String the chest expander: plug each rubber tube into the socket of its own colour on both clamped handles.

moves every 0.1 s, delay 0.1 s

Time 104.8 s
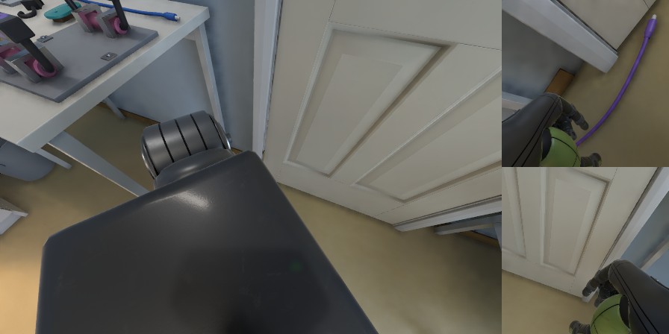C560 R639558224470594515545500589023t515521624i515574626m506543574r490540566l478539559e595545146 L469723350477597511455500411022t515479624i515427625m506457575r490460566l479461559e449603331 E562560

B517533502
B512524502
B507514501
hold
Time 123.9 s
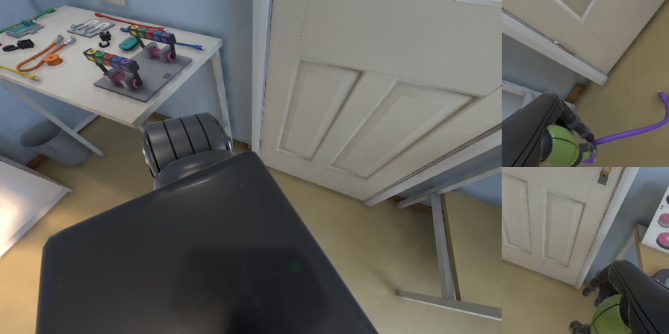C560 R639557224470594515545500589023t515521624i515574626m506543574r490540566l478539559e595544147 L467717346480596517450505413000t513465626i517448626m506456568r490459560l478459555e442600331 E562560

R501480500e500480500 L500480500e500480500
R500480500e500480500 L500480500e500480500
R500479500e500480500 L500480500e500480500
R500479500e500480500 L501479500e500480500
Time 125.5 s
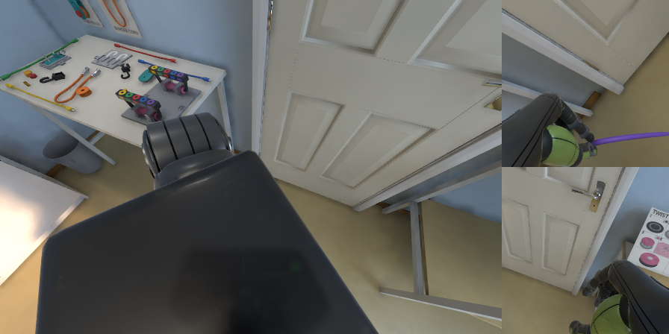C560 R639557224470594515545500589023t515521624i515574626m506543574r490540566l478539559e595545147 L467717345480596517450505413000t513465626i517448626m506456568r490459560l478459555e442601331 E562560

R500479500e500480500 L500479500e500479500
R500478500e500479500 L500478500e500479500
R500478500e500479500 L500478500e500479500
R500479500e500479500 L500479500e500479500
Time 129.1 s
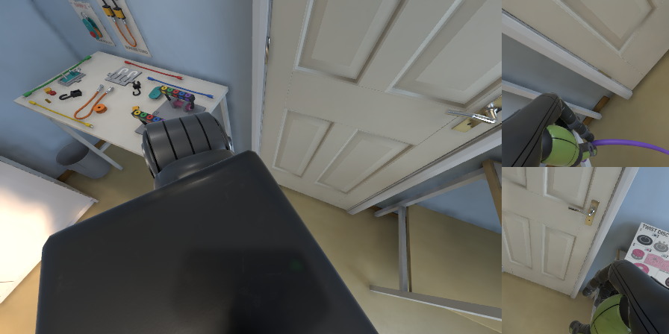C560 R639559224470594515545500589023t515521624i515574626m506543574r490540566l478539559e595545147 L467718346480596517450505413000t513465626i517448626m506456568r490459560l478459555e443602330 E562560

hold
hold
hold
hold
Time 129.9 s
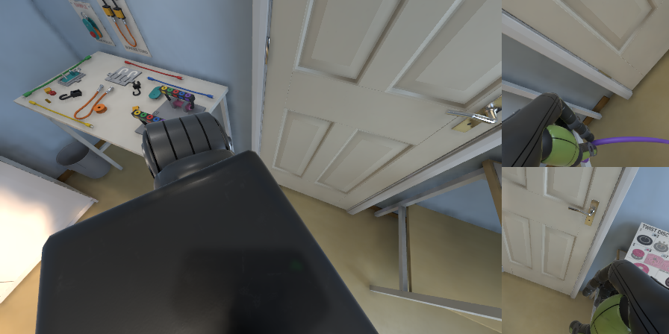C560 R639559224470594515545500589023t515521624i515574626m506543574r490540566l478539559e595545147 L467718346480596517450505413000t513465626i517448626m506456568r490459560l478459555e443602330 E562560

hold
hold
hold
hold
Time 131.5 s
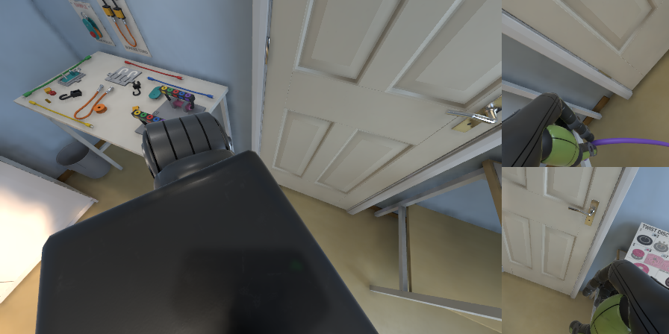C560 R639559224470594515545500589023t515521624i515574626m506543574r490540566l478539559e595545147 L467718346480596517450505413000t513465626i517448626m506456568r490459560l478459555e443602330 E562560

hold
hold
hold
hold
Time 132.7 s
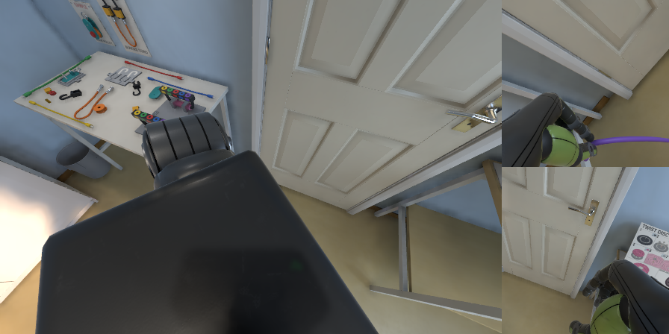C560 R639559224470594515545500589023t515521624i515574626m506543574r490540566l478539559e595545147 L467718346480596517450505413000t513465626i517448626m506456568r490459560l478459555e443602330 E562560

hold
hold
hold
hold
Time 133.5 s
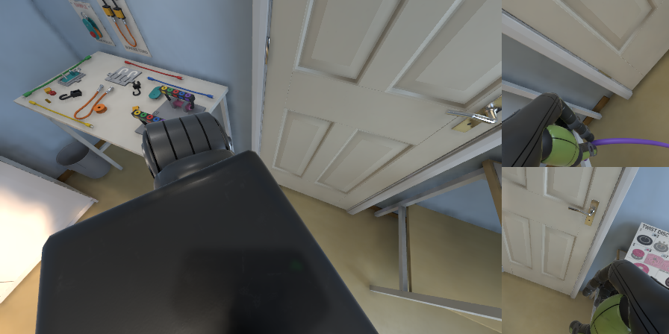C560 R639559224470594515545500589023t515521624i515574626m506543574r490540566l478539559e595545147 L467718346480596517450505413000t513465626i517448626m506456568r490459560l478459555e443602330 E562560

hold
hold
hold
hold
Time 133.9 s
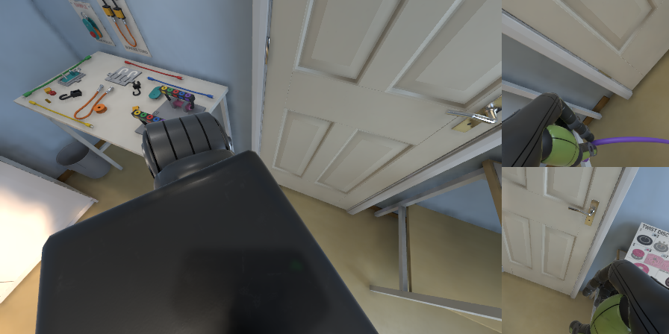C560 R639559224470594515545500589023t515521624i515574626m506543574r490540566l478539559e595545147 L467718346480596517450505413000t513465626i517448626m506456568r490459560l478459555e443602330 E562560

hold
hold
hold
hold
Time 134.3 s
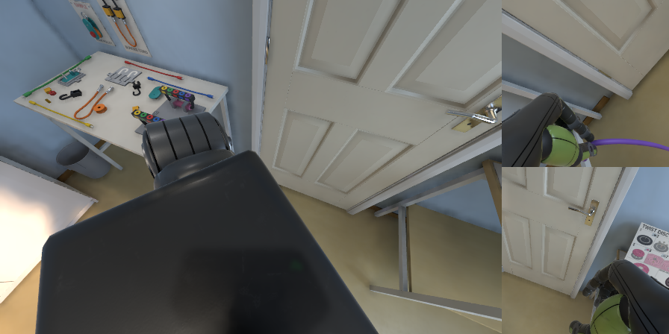C560 R639559224470594515545500589023t515521624i515574626m506543574r490540566l478539559e595545147 L467718346480596517450505413000t513465626i517448626m506456568r490459560l478459555e443602330 E562560

hold
hold
hold
hold
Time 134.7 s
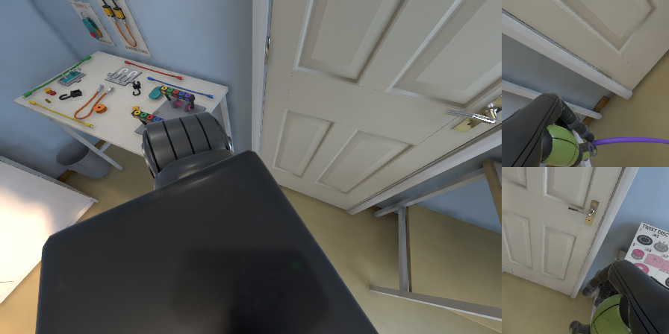C560 R639559224470594515545500589023t515521624i515574626m506543574r490540566l478539559e595545147 L467718346480596517450505413000t513465626i517448626m506456568r490459560l478459555e443602330 E562560

hold
hold
hold
hold
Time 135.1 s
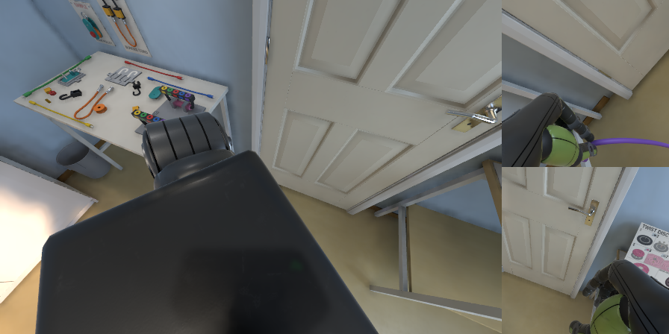C560 R639559224470594515545500589023t515521624i515574626m506543574r490540566l478539559e595545147 L467718346480596517450505413000t513465626i517448626m506456568r490459560l478459555e443602330 E562560

hold
hold
hold
hold
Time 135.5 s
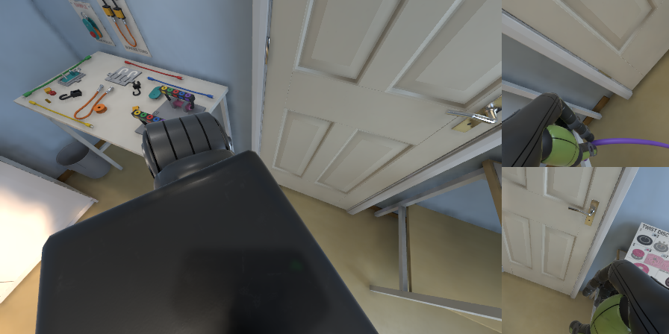C560 R639559224470594515545500589023t515521624i515574626m506543574r490540566l478539559e595545147 L467718346480596517450505413000t513465626i517448626m506456568r490459560l478459555e443602330 E562560

L503495501
L507491502500501500500
L512486503500502500500
L516482505500503500500
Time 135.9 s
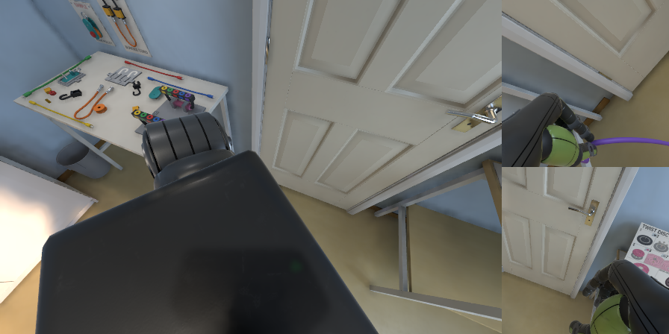C560 R639559224470594515545500589023t515521624i515574626m506543574r490540566l478539559e595545147 L468716346480596517450505414000t513465626i517448626m506456568r490459560l478459555e443600331 E562560

L521478506500503500500
L525473507500504500500
L530468508500504500500
L533465509500504500500
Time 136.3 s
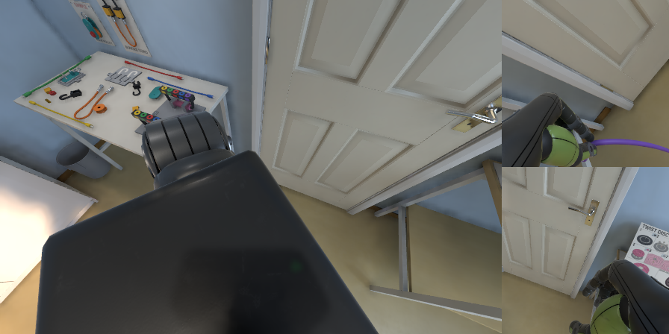C560 R639559224470594515545500589023t515521624i515574626m506543574r490540566l478539559e594545147 L478706349481596518445505417000t513465626i517448626m506456568r490459560l478459555e442595337 E562560

L534463510499505500500e506478521
L534462510499505500500e507478520
L534462510500505500500t502488497e506480517
R499499499 L534463509500505500500i501510496l501500499
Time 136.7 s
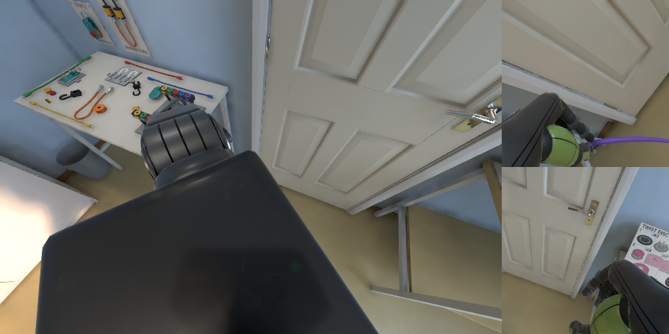C560 R639559224470594515545500589023t515521624i515574626m506543574r490540566l478539559e594545147 L495688353482596519439504421000t513465626i517448626m506456568r490459560l478459555e445584347 E562560

L533463509500505500500t502487496m500500499r500500499
L534462509500505500500
L534463509499505500500
L534462509499505500500
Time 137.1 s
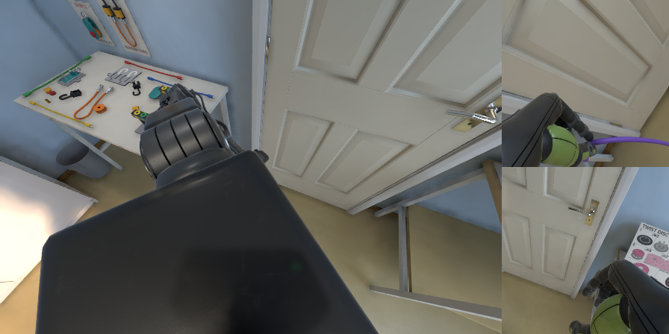C560 R639559224470594515545500589023t515521624i515574626m506543574r490540566l478539559e594545146 L507674357482596520434504425000t513464626i516447626m506456567r490459560l479459554e446578351 E562560

L533462508500505500500r500499499
L533461507500505500500t503489497i502511496
L532461505500505500500i502510497
L530459503500505500500m500500501r500500501
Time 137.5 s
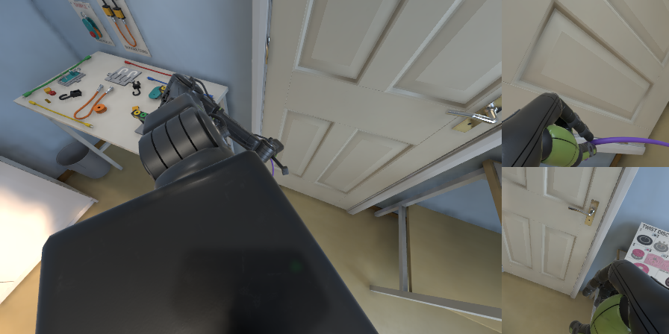C560 R639559224470594515545500589023t515521624i515574626m506543574r490540566l478539559e594545146 L524656360484596521428503431000t513464626i517447626m506456567r490458559l479459554e450572355 E562560

L529458501500505500500l500500501
L528457499500505500500
L526456496499505500500t502489497e512492506
L525455493499505500500e513493506
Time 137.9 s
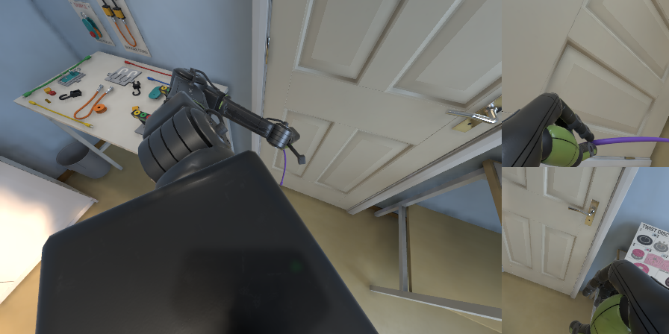C560 R639559224470594515545500589023t515521624i515574626m506543574r490540566l478539559e594545146 L536638360485596522423502437000t513464626i517448626m506456568r490458560l478459555e454569358 E562560

L523455491500505500500e513494506
L521455488500505500500e515499504
L519455486500505500500i501510497e516499504
L517455483500505500500t502488497
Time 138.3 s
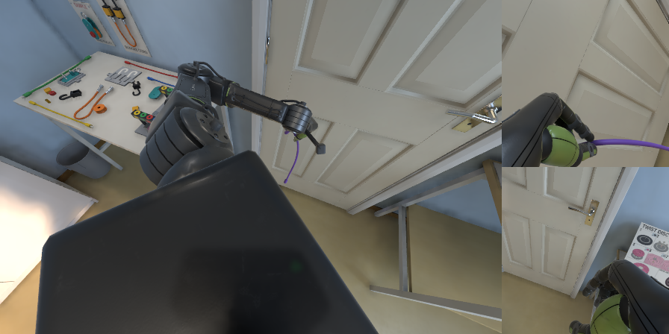C560 R638559224470594515545500589023t515521624i515574626m506543574r490540566l478539559e594545146 L545619356486596523418502443000t513464626i517448626m506456568r490458560l478459555e460568359 E562560

L515454482500505500500i501510496m500500499r500500499l500500499
L514454480499505500500
L514454479499505500500
L513455478499505500500i502512496
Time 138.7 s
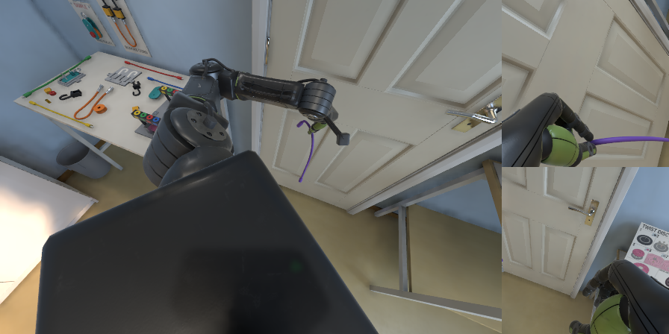C560 R638559224470594515545500589023t515521624i515574626m506543574r490540566l478539559e594545146 L551603349488597523414502448000t513463626i516447626m506456567r490458559l478459554e467567361 E562560

L512456479500505500500
L513455479500505500500e540490500
L513455478499505501500e537477503
L513454478499505501500e534465503
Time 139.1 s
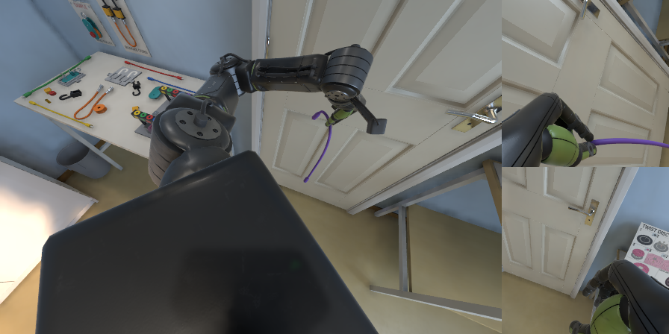C560 R638559224470594515545500589023t515521624i515574626m506543574r490540566l478539559e594545146 L558581338489597524410501456000t513464626i516447626m506456567r490458559l478459554e486562362 E562560

L512454479500504500500e530458501
L512454479500504500500e525455500
L512454478499505500500t503490497i502510497
L512455479499505500500m500500501e519453493
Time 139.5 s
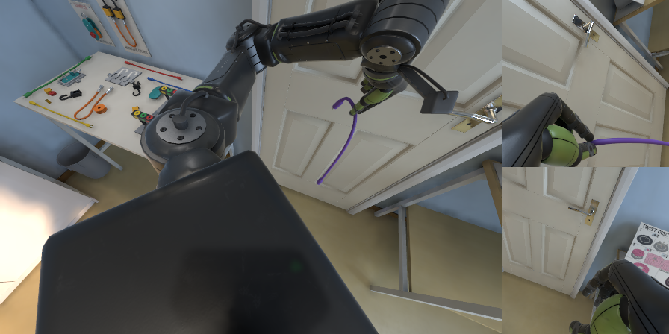C560 R638559224470594515545500589023t515521624i515574626m506543574r490540566l478539559e594545146 L564562329490597524408500462000t513464626i517448626m506456567r490458559l478459554e498545361 E562560

L511459481500505500500r500500501l501500501e511449492
L509463484500504499500e507457491
L507469486499503499500e507467490
L505475489499502500500e504473492
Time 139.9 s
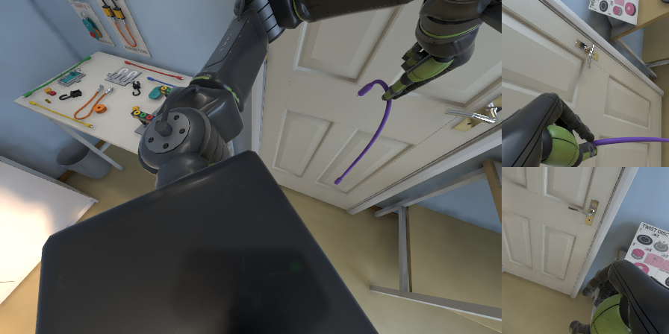C560 R638559224470594515545500589023t515521624i515574626m506543574r490540566l478539559e594545146 L568548323492597525406500467000t513465626i517449626m506456568r490458560l479459555e502529358 E562560

L504482492500502500500e503480493
L502487495500502499500e501487495
L500493497e501494497
Le501499499
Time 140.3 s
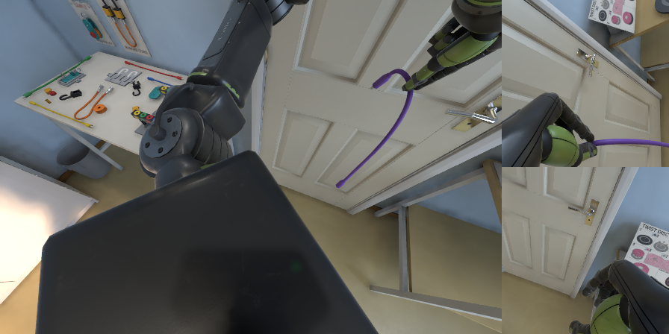C560 R638559224470594515545500589023t515521624i515574626m506543574r490540566l478539559e594545146 L570541320492597525405500469000t513465626i517449626m506456568r490458560l479459555e503520355 E562560

L499499501
hold
hold
B499502501
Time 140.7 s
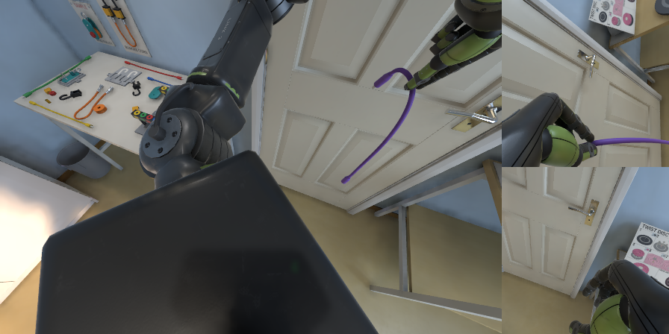C560 R638559224470594515545500589023t515521624i515574626m506543574r490540566l478539559e594545146 L570541320492597525405500469000t513465626i517449626m506456568r490458560l479459555e503519355 E562560

L498499500 B496507505
B492514511
B487520517
B482527522
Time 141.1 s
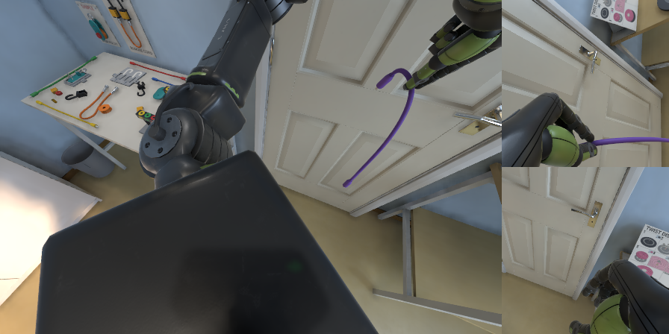C560 R638559225469594516546500589023t515521624i515574626m506543574r490540566l478539559e593545146 L570541320492597525405500469000t513465626i517449626m506456568r490458560l479459555e503520356 E562560

B478533527
L497498500500500500500 B474539532
B471543536
L499499500 B468547539
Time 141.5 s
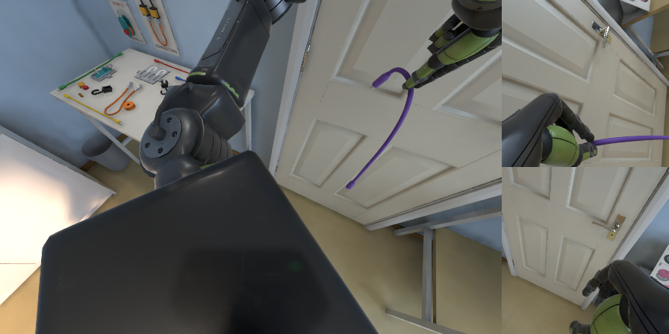C560 R638559224470594515545500589023t515521624i515574626m506543574r490540566l478539559e593545146 L569541320492597525405500469000t513465626i517449626m506456568r490458560l479459555e502519355 E562560

B465551543
B463554545
B461557547
B460558549
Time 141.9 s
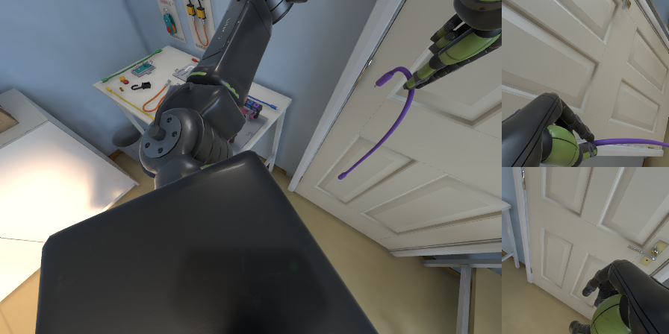C560 R638559224469594515545500589023t515521624i515574626m506543574r490540566l478539559e593545146 L570541320492597525405500469000t513465626i517449626m506456568r490458560l479459555e502519355 E562560

B459559550
B459559550
B460558548
B460558548
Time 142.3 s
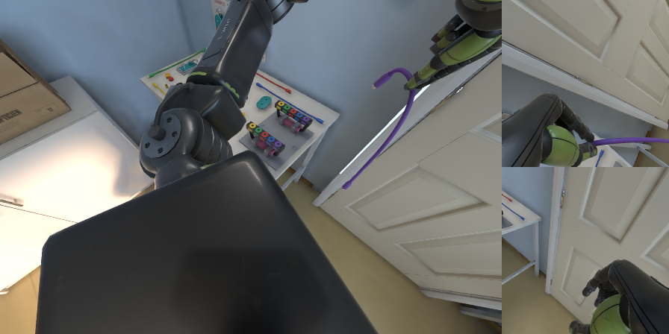C560 R638559224470594515545500589023t515521624i515574626m506543574r490540566l478539559e595545142 L570541319492597524405500469000t513465626i517449626m506456568r490458560l479459555e509519352 E562560

B461556547
B464553545
B466550542
B470545537
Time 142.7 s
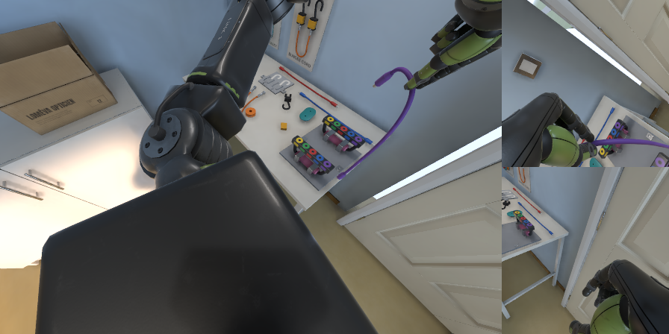C560 R638558224470594515545500589023t515521624i515574626m506543574r490540566l478539559e594545146 L570541319492597524405500469000t513465626i517449626m506456568r490458560l479459555e504519354 E562560

B473541534
B476535529
B480530525
B484524520
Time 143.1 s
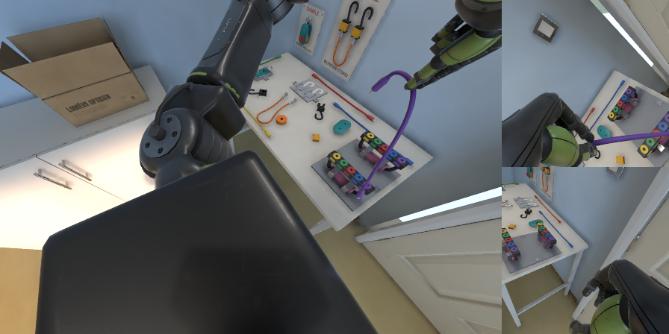C560 R639558224470594515545500589023t515521624i515574626m506543574r490540566l478539559e595545146 L570541320492597524405500469000t513465626i517449626m506456568r490458560l479459555e504519354 E562560

B489518515
B493511509
hold
hold
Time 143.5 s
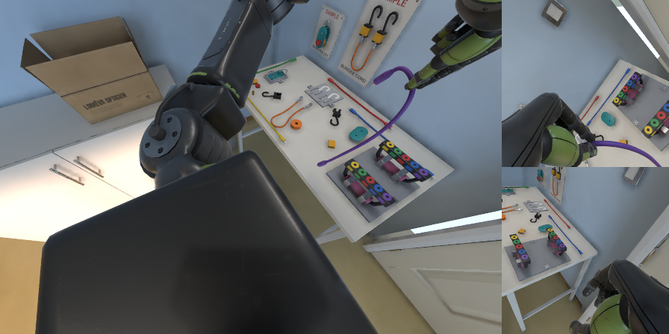C560 R639558224470594515545500589023t515521624i515574626m506543574r490540566l478539559e595545146 L571541320492597524405500469000t513465626i517449626m506456568r490458560l479459555e504519354 E562560

hold
hold
hold
hold
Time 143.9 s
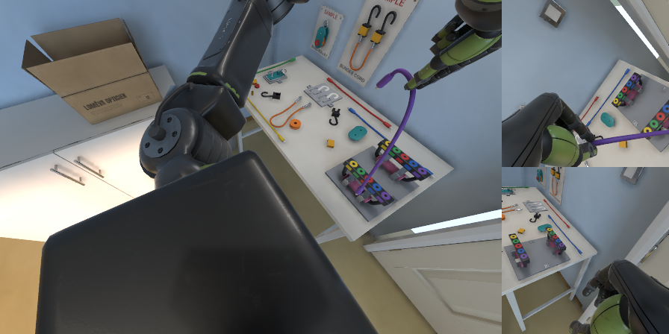C560 R638559224470594515545500589023t515521624i515574626m506543574r490540566l478539559e593545147 L570541320492597525405500469000t513465626i517449626m506456568r490458560l479459555e503519355 E562560

hold
hold
hold
E499500
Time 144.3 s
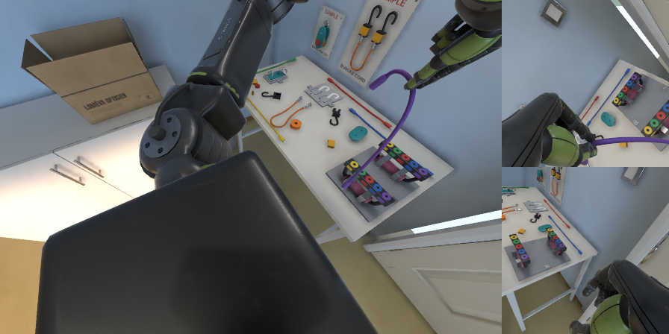C560 R638559224470594515545500589023t515521624i515574626m506543574r490540566l478539559e594545146 L570541320492597525405500469000t513465626i517449626m506456568r490458560l479459555e503519355 E562560

E484498
E457493
E423487
E391482
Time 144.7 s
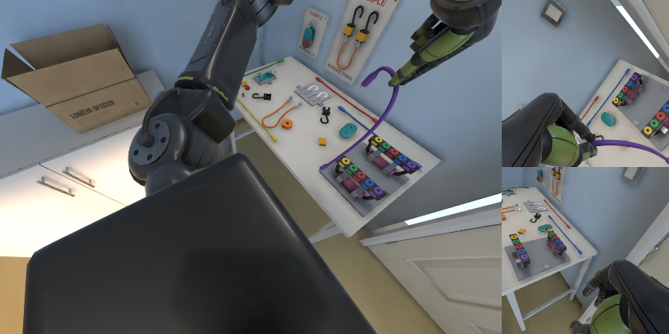C559 R638559244468594511532500595023t515521624i515574626m506543574r490540566l478539559e605545161 L557541329489597523410500456000t513465626i517449626m506456568r490458560l479459555e486520354 E554559

E367479
E357477
E359477
E375480
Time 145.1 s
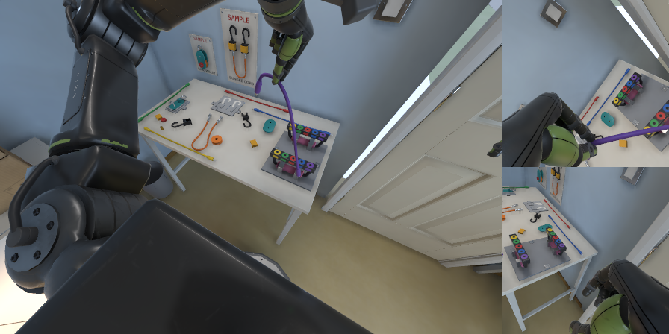C554 R616560310467594494482500598023t515521624i515574626m506543574r490540566l478539559e627546221 L504542345479597515443500418000t513465626i517449626m506456568r490458560l479459555e429521332 E525554

E402484
E438490
hold
hold
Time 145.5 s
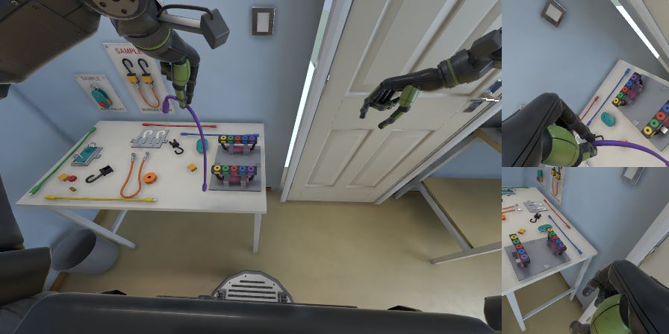C550 R576562349472594481445500584023t515521624i515574626m506543574r490540566l478539559e621548272 L459544337475597505480500402000t513465626i517449626m506456568r490458560l479459555e395522296 E501550

hold
hold
hold
hold
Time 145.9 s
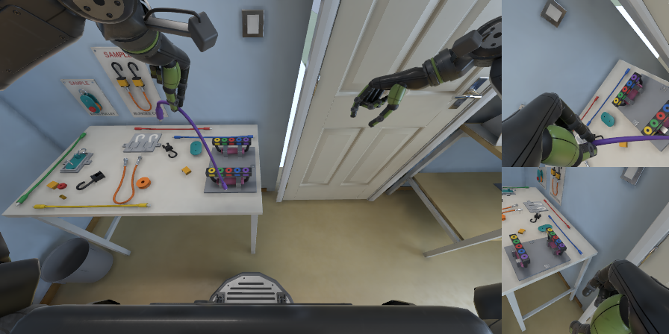C550 R573562351472594481443500582023t515521624i515574626m506543574r490540566l478539559e620548275 L457544336475597505482500402000t513465626i517449626m506456568r490458560l479459555e394522294 E500550

hold
hold
hold
hold
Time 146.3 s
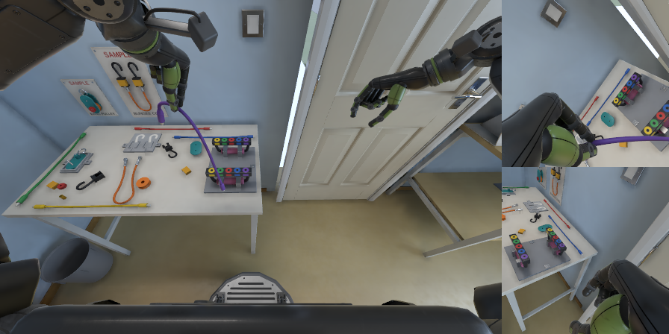C550 R573562351472594481443500582023t515521624i515574626m506543574r490540566l478539559e620548275 L457544336475597505482500402000t513465626i517449626m506456568r490458560l479459555e394522294 E500550

hold
hold
hold
hold
